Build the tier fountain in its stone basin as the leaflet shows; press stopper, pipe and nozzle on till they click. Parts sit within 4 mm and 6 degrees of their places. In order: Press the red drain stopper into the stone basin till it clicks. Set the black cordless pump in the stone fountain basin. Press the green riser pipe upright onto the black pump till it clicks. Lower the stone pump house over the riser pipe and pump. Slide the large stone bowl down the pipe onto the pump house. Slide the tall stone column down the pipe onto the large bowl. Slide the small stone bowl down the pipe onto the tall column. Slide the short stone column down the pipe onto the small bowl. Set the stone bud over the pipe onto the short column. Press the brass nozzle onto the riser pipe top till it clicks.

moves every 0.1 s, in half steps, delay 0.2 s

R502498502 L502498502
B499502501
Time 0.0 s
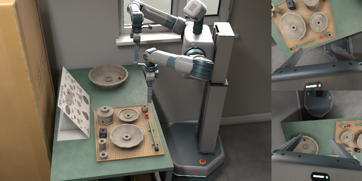C535 R505753718500600500495500400128e502699802 L525769627500600500504500600128e583686567

B498509502
B495518504
B492527506
B490535509
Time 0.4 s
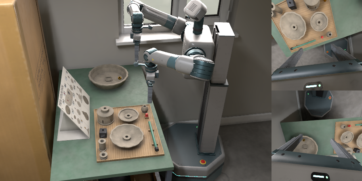C535 R505753715500600500496500400128e502699798 L526769624500600500504500600128e585686563

B488543511
B486550513
B483556514
B482561515
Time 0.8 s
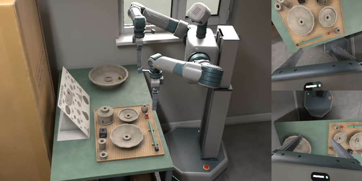C535 R509753698500600500498500400128e503699784 L532769607500600500501500600128e591686551

B481565516
B480568517
B480569517
B480570517
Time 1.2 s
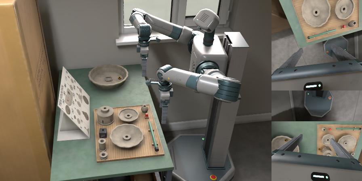C535 R518753663500600500503500400128e508699746 L545769574500600500496500600128e608686519

B480568517
B480566517
B482562516
B484558515
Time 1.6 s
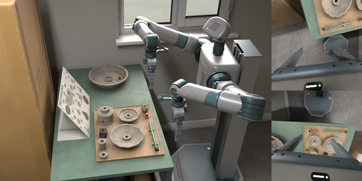C535 R528753630500600501508501400128e514699713 L559769542500600500492500600128e625686490

B485553513
B487546511
B489538509
B491530508
